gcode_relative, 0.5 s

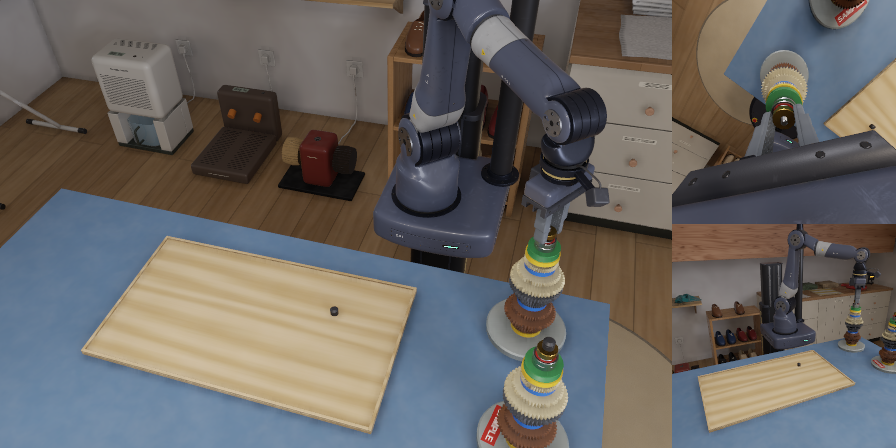R 367 277 273, 0 1 -100, 84 -54 0, 27. Base. Camera 1192 249 1017, -67 -29 -68, -34 94 -6

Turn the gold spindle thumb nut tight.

G91 G1 X0.3 Y0.0 Z0.4 A-0.1 B0.0 C0.8 S37.4
